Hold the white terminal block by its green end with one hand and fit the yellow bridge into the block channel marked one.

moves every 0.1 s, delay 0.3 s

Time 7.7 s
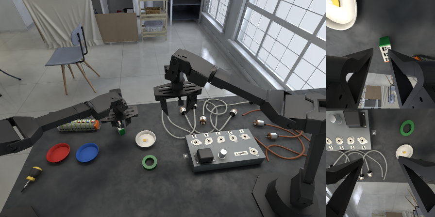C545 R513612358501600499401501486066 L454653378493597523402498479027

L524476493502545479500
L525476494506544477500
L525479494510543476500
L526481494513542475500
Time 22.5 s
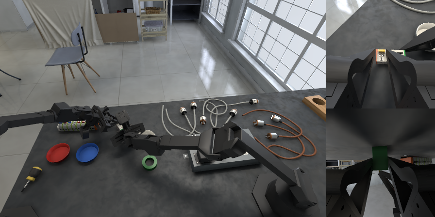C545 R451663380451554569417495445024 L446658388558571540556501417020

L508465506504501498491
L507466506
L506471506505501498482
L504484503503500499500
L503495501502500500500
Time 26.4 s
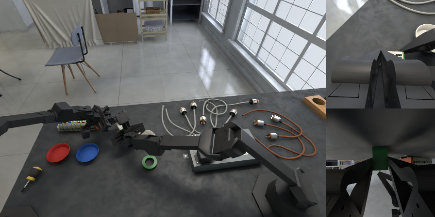C545 R451663380451554569417495444024 L447658388558571541557501418000

L498492506502499499500
hold
hold
hold
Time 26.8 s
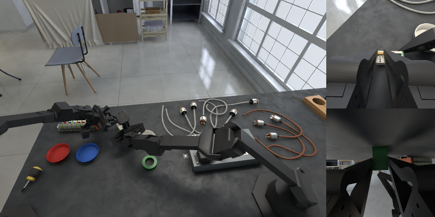C545 R451663380451554569417495445024 L447658388558571540556500417016

hold
L502497503
L503500503501500500500
L504503502
L504503501
L504499501
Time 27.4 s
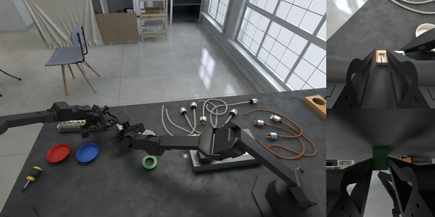C545 R450663380451554569417495445024 L446658388558571540556501417021

hold
hold
hold
L502499501501500500479
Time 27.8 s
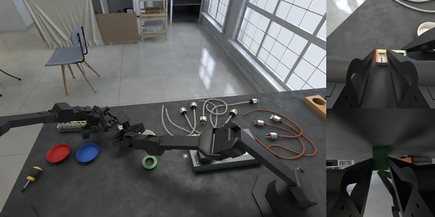C545 R451663380451554569417495445024 L447659388558571540557500418021

hold
hold
hold
L500499501
hold
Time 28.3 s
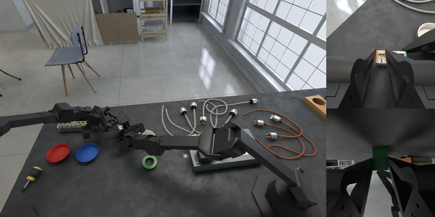C545 R451663381451554569417495445024 L447659389558571541557501418012

hold
L501490503502500499500
L501482504504500498500
L501478506505500498500
L501474507
L501474507506500497500
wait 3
L501480505503499498500
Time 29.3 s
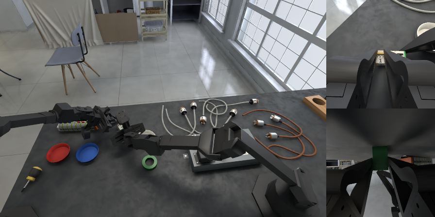C545 R451663381451554569417495445024 L447659388558570541556502417011

R497492498500499502524 L500485503502499499519
L500486502
hold
L501486503
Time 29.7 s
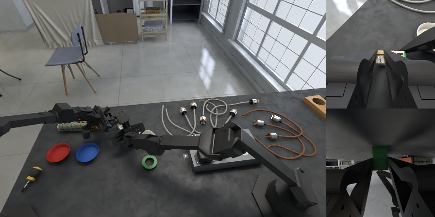C545 R451663381451554569417495445024 L447659389559570541556502417011

hold
hold
hold
hold
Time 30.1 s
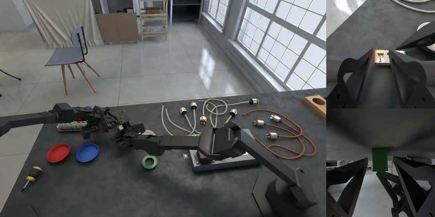C545 R451663380451554568417495444048 L447659388558570541556501417030

R497475497501500503500 L500482502
R498462494502500505500 L498477500502500499513
R502451489 L494469497
R504440484 L489460494503500498518
R506434482 L482454492
R507437483 L478452490503500499500
R506442486 L479456491
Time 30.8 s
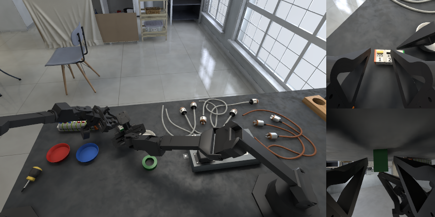C545 R452663379451555568417495445048 L447658388558571540556501417041

R505450490 L484463492
R503459494 L491472495
hold
hold
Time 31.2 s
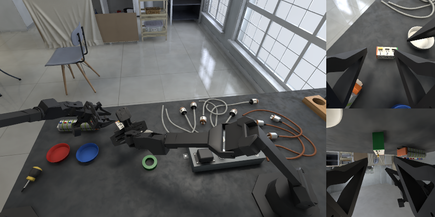C545 R454651374450553569417494444048 L441648384558571540557500417050

hold
R498472499
hold
hold
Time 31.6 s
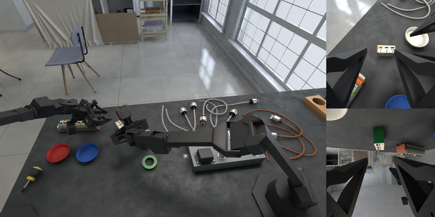C545 R456648373451553569417494445048 L439644383558571540556501417050

hold
hold
hold
hold
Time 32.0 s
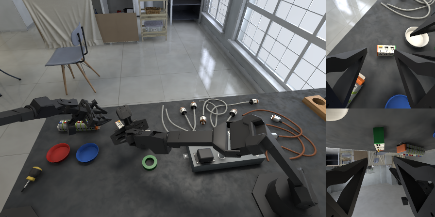C545 R456648373451554569417495445048 L439645383558571540556501417050

hold
hold
